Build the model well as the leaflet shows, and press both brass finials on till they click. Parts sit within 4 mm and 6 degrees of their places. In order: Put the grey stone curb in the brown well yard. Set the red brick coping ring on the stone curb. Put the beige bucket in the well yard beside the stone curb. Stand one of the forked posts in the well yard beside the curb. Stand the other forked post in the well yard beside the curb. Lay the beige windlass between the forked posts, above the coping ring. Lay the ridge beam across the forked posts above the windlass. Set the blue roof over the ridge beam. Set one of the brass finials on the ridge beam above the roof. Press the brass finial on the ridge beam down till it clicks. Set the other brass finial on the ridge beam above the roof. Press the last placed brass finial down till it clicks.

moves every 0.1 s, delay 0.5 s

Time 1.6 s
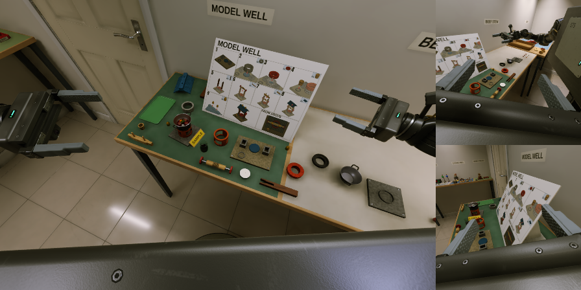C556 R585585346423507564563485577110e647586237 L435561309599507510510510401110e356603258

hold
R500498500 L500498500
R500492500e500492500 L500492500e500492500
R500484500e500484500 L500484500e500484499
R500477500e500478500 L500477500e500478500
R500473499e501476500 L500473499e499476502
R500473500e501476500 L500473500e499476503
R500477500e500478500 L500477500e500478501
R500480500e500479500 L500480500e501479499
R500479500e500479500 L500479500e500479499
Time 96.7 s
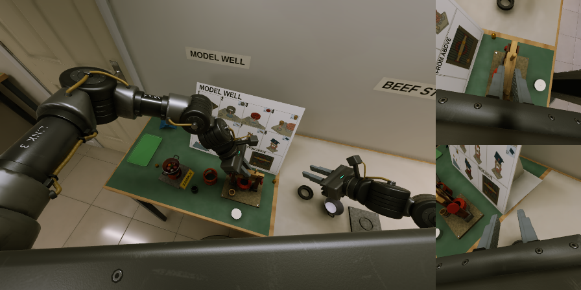C556 R576641320454560565582500558031e653561251 L523641318555582484472500404015e426564329

hold
hold
L500500500
hold
hold
L494491502
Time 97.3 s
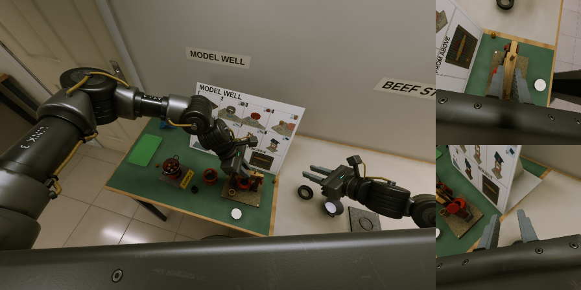C556 R576641320454560565582500558031e653561251 L523641318555582484472500404023e426564329

L488483504500498499500
L480478506501492498500
L474478506502486497517
L468480509503482496500
L465485512503480496500
L464490517503480496500
L464494520503481496500
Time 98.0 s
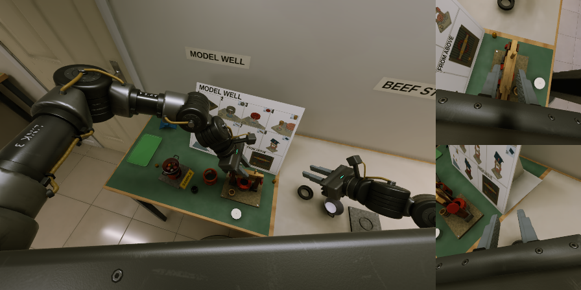C556 R576641320454560565582500558031e653561251 L520638318555582484473500404029e423562329

L464497523503481496500
L463500526503480496500e463504482
L462502530503480496500e465507480
L463504532503481496500e467508480
L463507534503481496500e470512479
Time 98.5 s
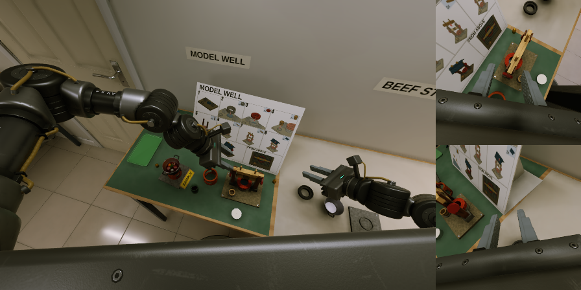C556 R576641320454560565582500558031e653561251 L505629324562578507504506400046e401560325

L463508536503480496500
L463509538503480497500
L463510539503480497500
L463512541504480496500
L464513541504481496500
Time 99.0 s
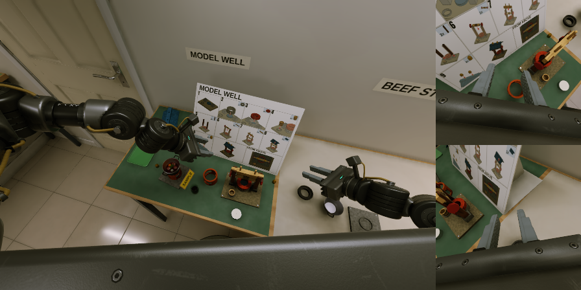C556 R576642320454560565582500558031e653562251 L485630338561573532538509408046e382564316

L464514543503481496500
L466514543503480496500
L467516543503480496500e504514498
L468515543504480496500e507513501
L469515543504480496500
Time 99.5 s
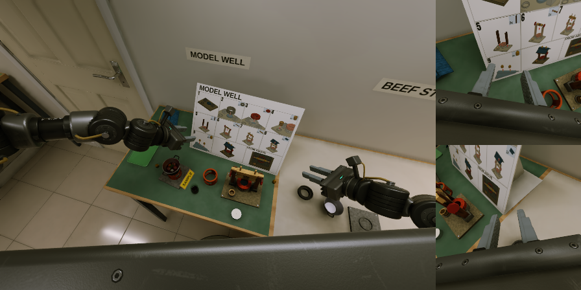C556 R576642320454560565582500558031e653562251 L466635358549567556568510428046e371571306

L470516542503480496500
L471515541503480496500
L474514539504481496500
L480512532504482496500
L485511525503483497500
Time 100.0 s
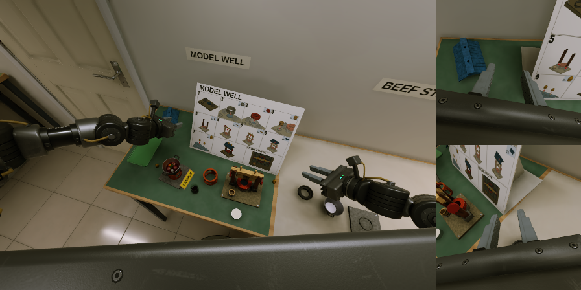C556 R576642320454560565582500558031e653562251 L448642381531560574590507456046e371578303

L492510516502489498500
L497510509501494499500
L500506504
hold
hold
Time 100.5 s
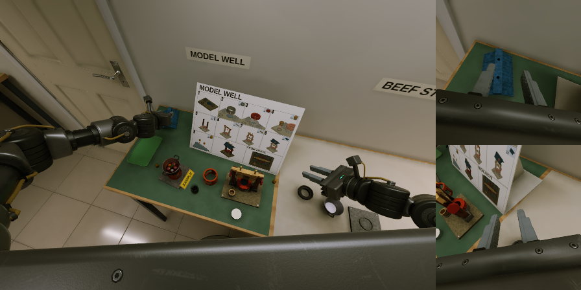C556 R576642320454560565582500558031e653562251 L434650401508554584599502490046e380586306

hold
hold
L500508505
L500517510
L500523512
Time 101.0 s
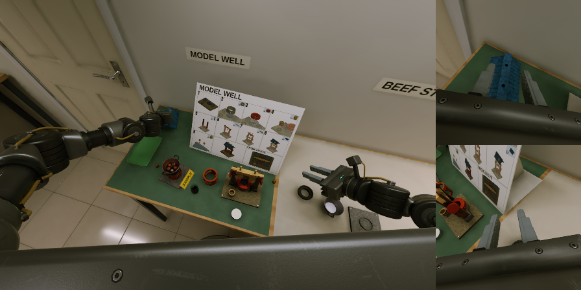C556 R576642320454560565582500558031e653562251 L431654406499553585600500501046e385590308

L500522512
L499518510
L499513507
L500507503
hold
hold
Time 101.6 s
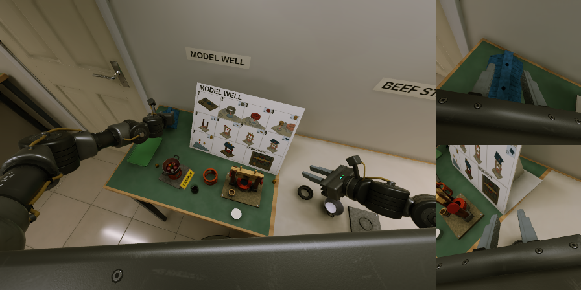C556 R576642320454560565582500558031e653562251 L431661410499553585600500501046e390593309

L500500499500500500460
L499500500500500500460
L499500500500500500460
L500500500500500500464
hold
hold
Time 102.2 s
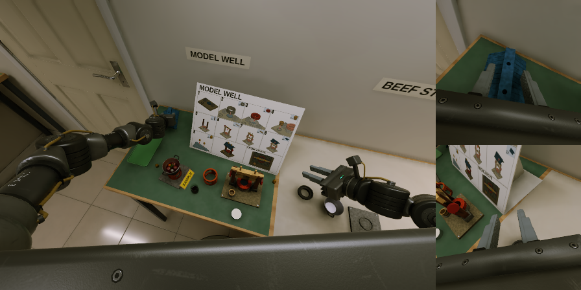C556 R576642320454560565582500558031e653562251 L431666413499553585600500501046e396596310

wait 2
L500490499500501500500
L500480496500503500500
L500472486500508500500
L502471473500514500500
L505468462500518499500
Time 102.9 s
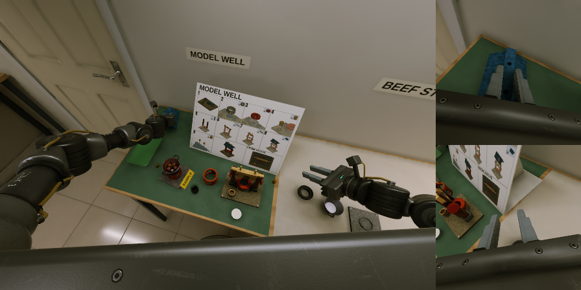C556 R576642320454560565582500558031e653562251 L431666413499553585600500501019e396596310

L509467456500520499500
L513467453500521500500e458472480
L517469453500521500500e465473481
L521470454500521500500
L524472455500521500500
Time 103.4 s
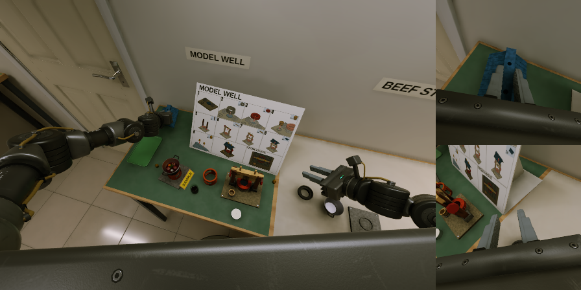C556 R576642320454560565582500558031e653562251 L432656407508553584599501490019e384590307

L527474456500522500500
L529476457500521499500
L533478458500521499500
L535480458499521500500
L537481459499522500500e501486506
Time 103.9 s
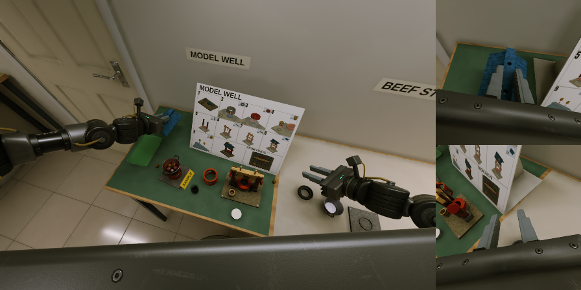C556 R576642320454560565582500558031e653562251 L439640384537553576590500456019e364577297

L538483460500521500500e504488509
L540486461500521500500e508491513
L542488460500521500500e512494516
L543490460500521500500
L543492461500521500500
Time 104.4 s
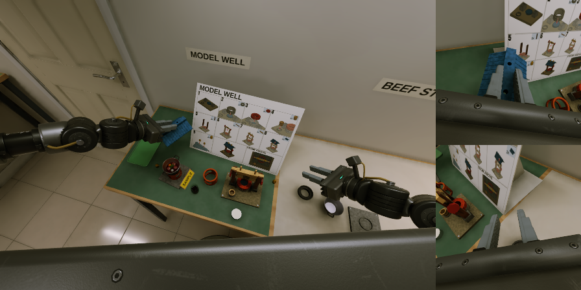C556 R576642320454560565582500558031e653562251 L454628361562553558568500427019e358570293

L544493461500521500500
L544496460500521500500
L544498459499520500500
L544500459499520500500e537501527
L543503459500521500500e541500527
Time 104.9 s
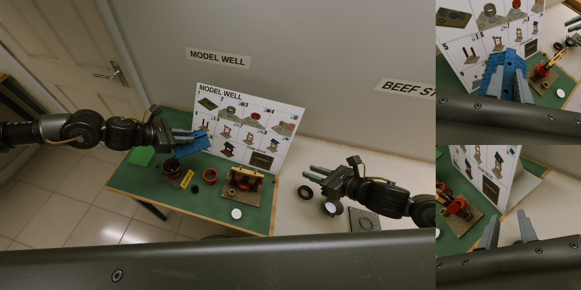C556 R576641320454560565582500558031e653562251 L475620341579553531537501407019e363565300

L540505461500520500500
L532505467500517500500
L524505475500515500500
L515503489500509500500
L509502500500504500500
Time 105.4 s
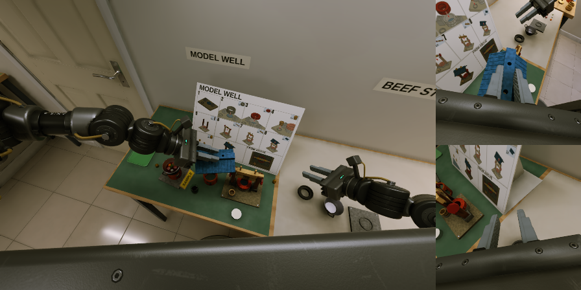C556 R576641320454560565582500558031e653562251 L497619320585553501501500400019e378566313

hold
hold
hold
L500500500
L501500501
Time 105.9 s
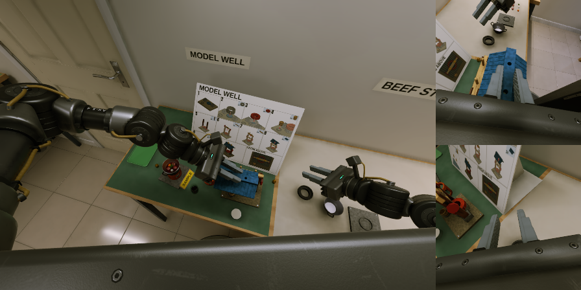C556 R576642320454560565582500558031e653562251 L513621305581553477473500404019e395568322

L506500507
L512500514
L517501519
L519501522500500499500
L517503520
L513506515
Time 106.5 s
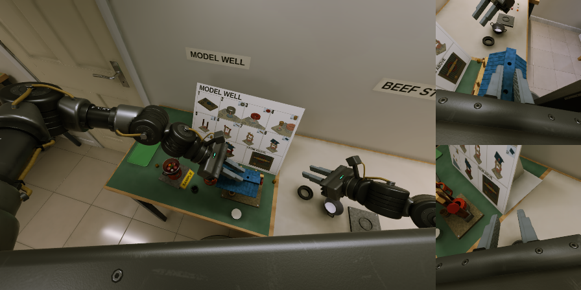C556 R576642320454560565582500558031e653562251 L514622306581553476472500404019e397568322

L507510508
L502512502
L499508500
L499503500
hold
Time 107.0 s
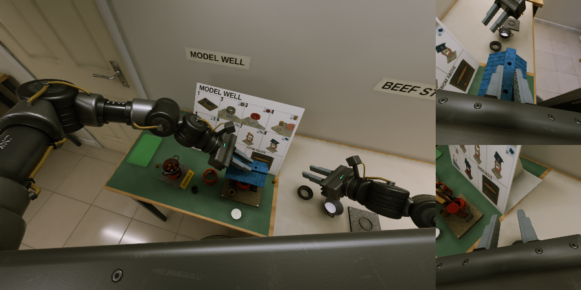C556 R576642320454560565582500558031e653562251 L522622315582552476471500404019e405568325

hold
L500501500
L500503500
L500504499
L499504499
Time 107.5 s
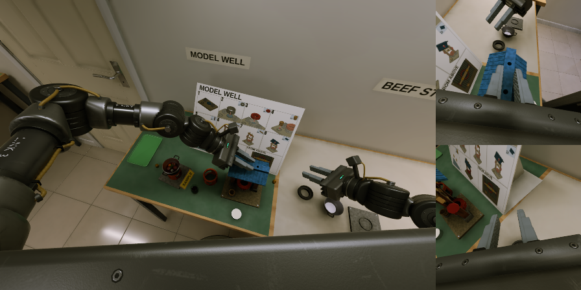C556 R576642320454560565582500558031e653562251 L524627317582552476472500404019e407571325

L499504500
L500505500
L500505500
L500505500
L500505500
L500505499
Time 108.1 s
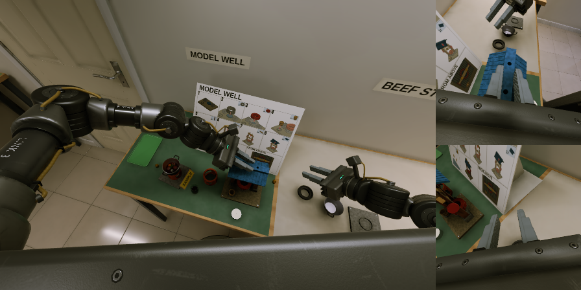C556 R576642320454560565582500558031e653562251 L524628317582552476472500404019e408572325

L500505500
L500506500
L500506500
L499506500
L499505500
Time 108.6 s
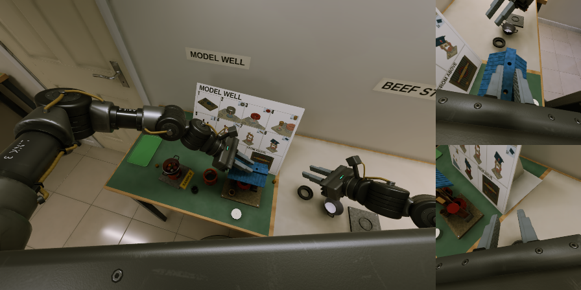C556 R576642320454560565582500558031e653562251 L524631317582552476472500404019e408573324

L500505500
L500504499
L500503499500500501500
hold
hold
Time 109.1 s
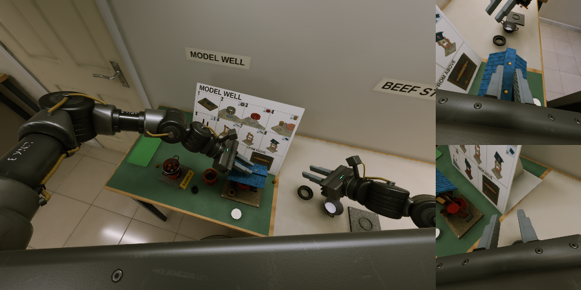C556 R576642320454560565582500558031e653562251 L524634317582552476472500404019e408575324

hold
L500500500
hold
hold
hold
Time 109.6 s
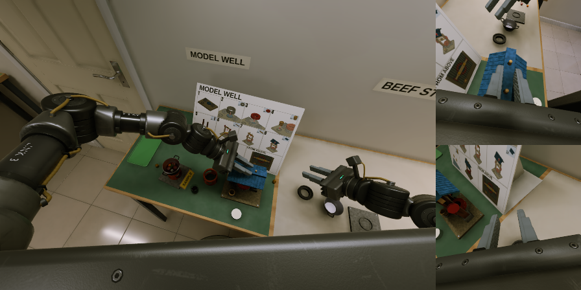C556 R576642320454560565582500558031e653562251 L524635317581553476472500404019e409576324

L500500500500500500514
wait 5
L493493502
L484487504
L472484507500497500500
L462486507500495500500
L453492507500494500500
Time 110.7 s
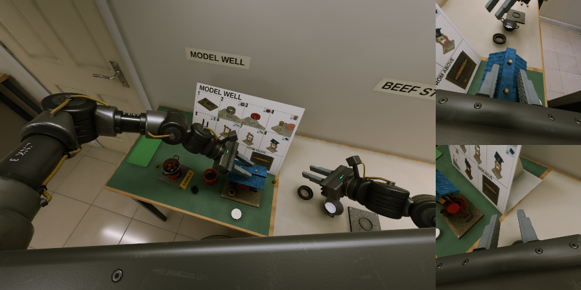C556 R576642320454560565582500558031e653562251 L524635317581553476472500404033e409576324

L449499507500493500508
L446504507500492500500
L447505508499492500500
L447505508499491501500e457493472
L447505509500491501500e459491470
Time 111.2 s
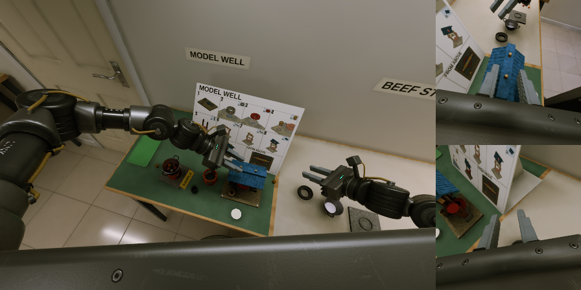C556 R576642320454560565582500558031e653562251 L513630320582553479475500403033e398572322

L447505510500490501500e462493468
L447506510500490500500e463494465
L448507510500489500500
L447509512500488501500
L447511513500488501500
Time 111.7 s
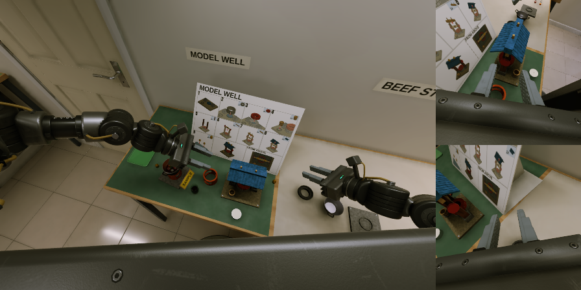C556 R576642320454560565582500558031e653562251 L486631324584553491490499401041e373569309

L448514513500488501500
L450520513500487501500
L453524512500487500500
L455530511500487500500
L459534510500487501500e496509487
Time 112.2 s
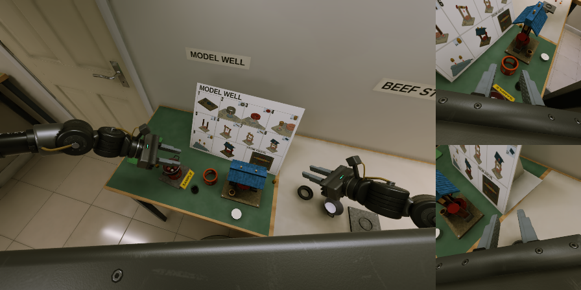C556 R576642320454560565582500558031e653562251 L459634329584554507509500400041e355566291

L468535508500489501500
L477532506500491501500
L490525504500494501500
L499516503500496500500
L502508502
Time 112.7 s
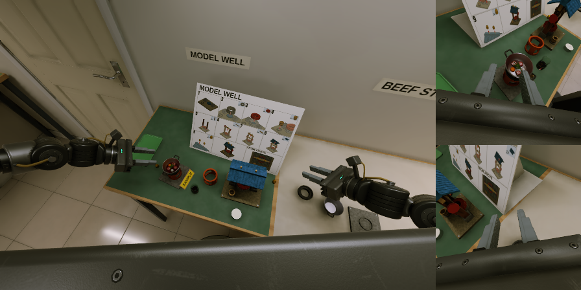C556 R576642320454560565582500558031e653562251 L433645336579555526531500405041e347569277

hold
hold
hold
L504508502
L508517504
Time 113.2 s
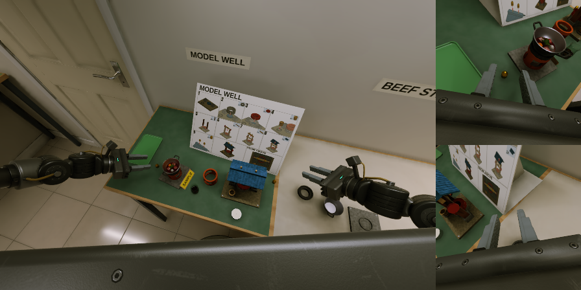C556 R576642320454560565582500558031e653562251 L423660339575556537544500410041e348575275

L511523506
L511522506500500501500
L509519504
L506513503
L503506501
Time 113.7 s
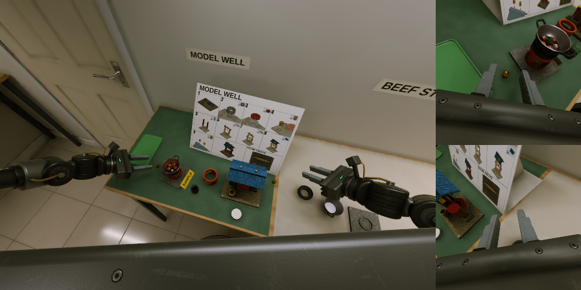C555 R576642320454560565582500558031e653562251 L424663340574556537545500411041e349576276

hold
L500500500
L500500500500500500460
hold
hold
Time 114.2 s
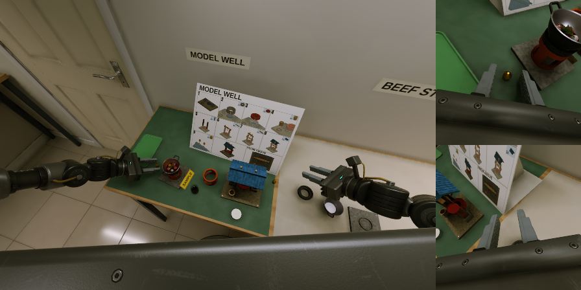C556 R576642320454560565582500558031e653562251 L429672342574556537544500410041e355584280

hold
hold
hold
hold
hold
L499490500
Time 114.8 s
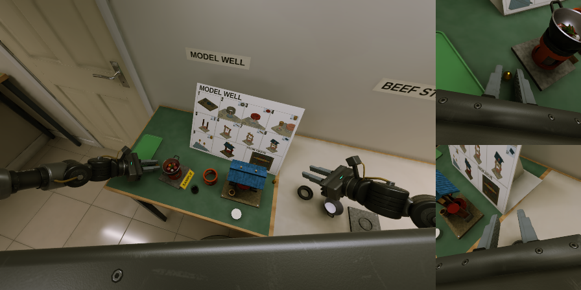C556 R576642320454560565582500558031e653562251 L429672342574556537545500410016e355584281

L499479501
L502468507500501500500
L508463512500502500500
L516457514500505500500
L525455511500508500500
L535458504500510500500e506479521
L542464497500511500500
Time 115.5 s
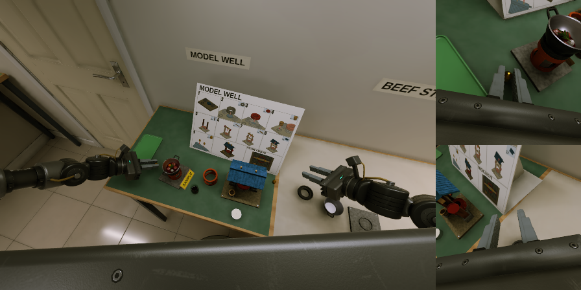C556 R576642320454560565582500558031e653562251 L429668342574556537545500411014e353582280

L547470490500511500500
L549476486500510500500
L551480483500509500500
L551483481500509500500
L552486480500509500500
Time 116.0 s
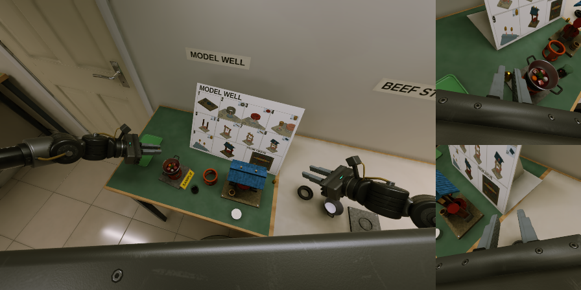C556 R576642320454560565582500558031e653562251 L439647347577556529535500406014e353571286

L552488480499508500500e526500527
L552488480500507499500e530500528
L552489479500507499500
L551490479500507500500
L551490480500507500500
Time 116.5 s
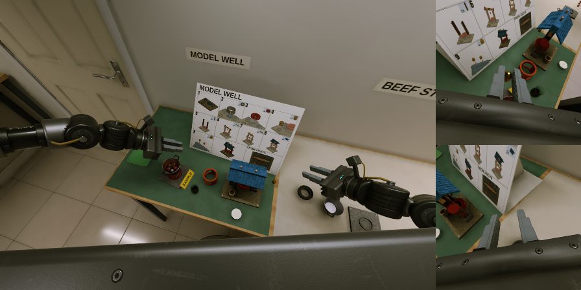C556 R576642320454560565582500558031e653562251 L464634340581557516518501402014e361568297

L552491480500507500500
L551491481500506500500
L544493484500506500500
L534495487500505500500e533498514
L520502492500504500500e521500508
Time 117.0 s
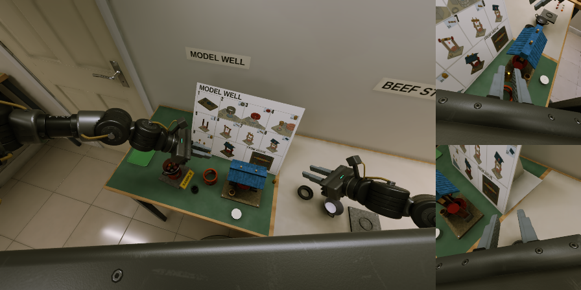C556 R576642320454560565582500558031e653562251 L491628329583556504505500400014e377568311

L507508497e509505502
L500508499e502507499
Le499503499
hold
hold
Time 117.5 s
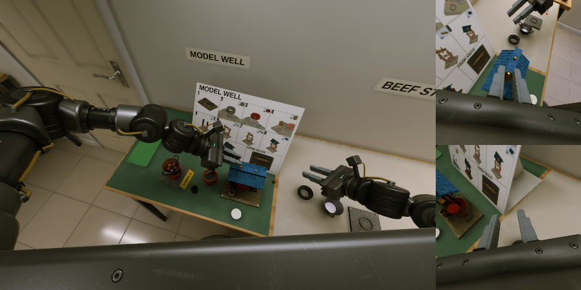C556 R576642320454560565582500558031e653562251 L515625320582557495494500400014e397569322

L500501500
L500503501
L499505501
L499505500
L500504500
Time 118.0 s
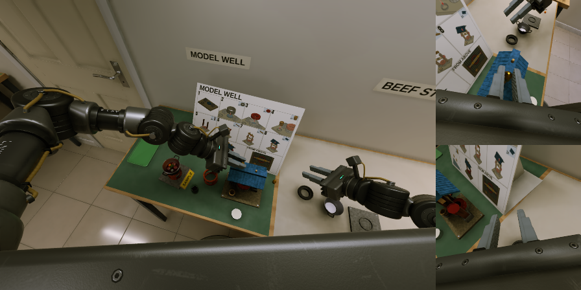C556 R576642320454560565582500558031e653562251 L517627319582556493492500400014e400571322

L500504500
L500504500
L500504500
L500505500
L499506500
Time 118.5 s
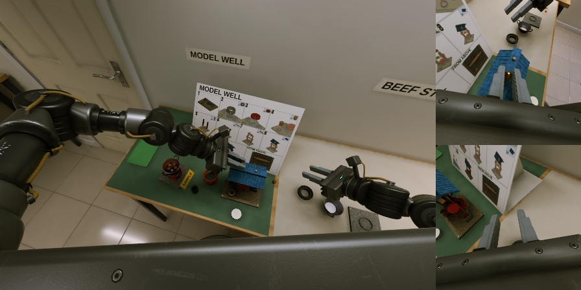C556 R576642320454560565582500558031e653562251 L517629320582556493492500400014e400572322

L500505500
L500503500
hold
hold
L500506500
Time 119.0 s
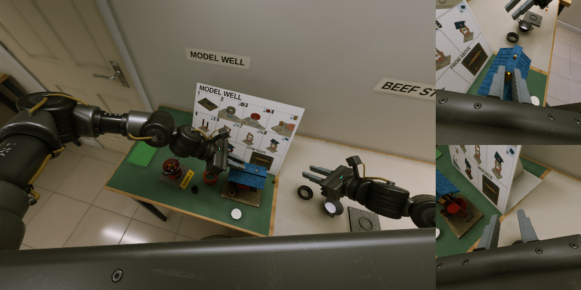C556 R576642320454560565582500558031e653562251 L517631320582557493492500400014e400574322

L500509500
L500512499
L499514499
L499515500
hold
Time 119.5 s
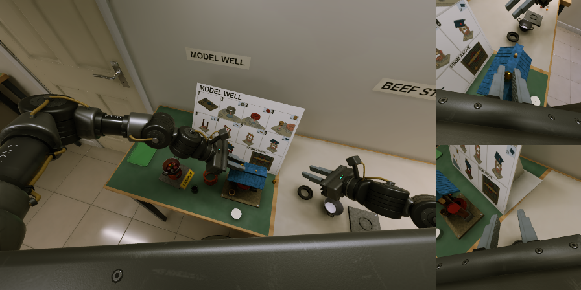C555 R576642320454560565582500558031e653562251 L517632320583556494492500400014e400575321

hold
L499511499
hold
L499508499
L499504500
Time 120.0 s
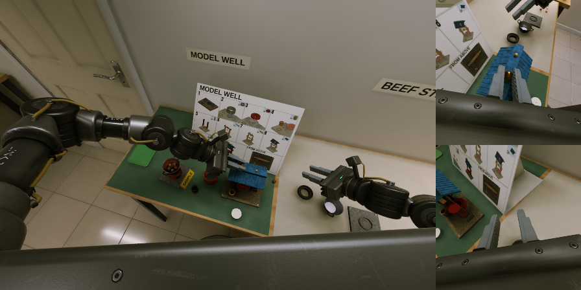C555 R576642320454560565582500558031e653562252 L518633320584554494492501400014e400577321

L499501500
L499499500499500502514
hold
L500499500
hold
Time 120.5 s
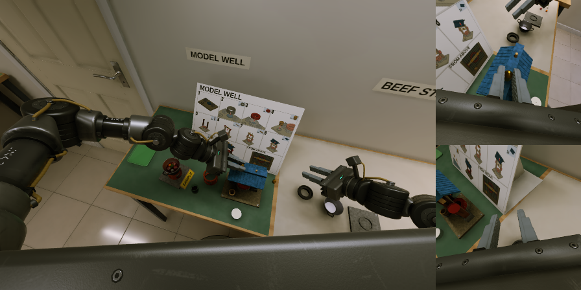C555 R576642320454560565582500558031e653562251 L518633320583555494492501400014e400577321

hold
hold
L501497500500500496500
L502494499500500491500
L502491499499500486500
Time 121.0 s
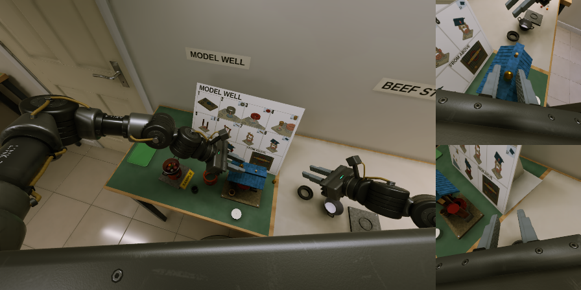C556 R576642320454560565582500558031e653562251 L517633320582556493492500400028e400575321

L502489499499500483500
L502489500499500481500e488524484
L502491500499500481500
L501494500499500485500
L500496500499500490500
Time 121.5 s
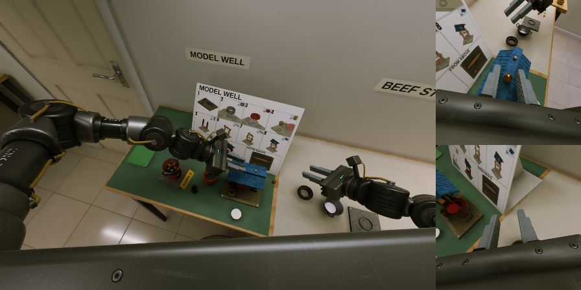C556 R576642320454560565582500558031e653562251 L518631320587550493492500400028e398577320

L499497500499500495500
hold
L500500500
L500501500500500500472
hold
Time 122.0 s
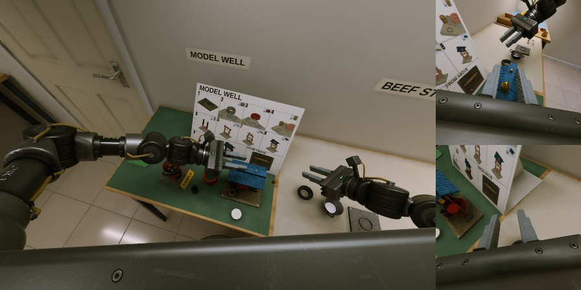C556 R576642320454560565582500558031e653562251 L519627320597522492492500400028e393589312

L500500500
hold
L500500499
L500504499
L500509500
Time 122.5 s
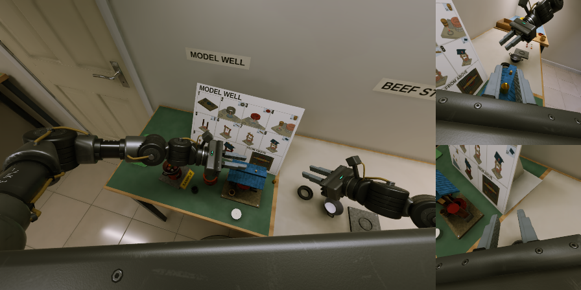C556 R576642320454560565582500558031e653562251 L518626320598520492492500400015e392591311

L500511500
L500511500
L500514499
L499517500
L499518500
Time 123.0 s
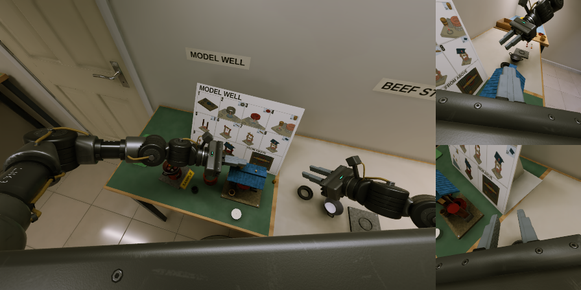C556 R576642320454560565582500558031e653562251 L518627320598520492492500400000e392591311

L498516500
L499510500
L499503500
L499497500
L499492500
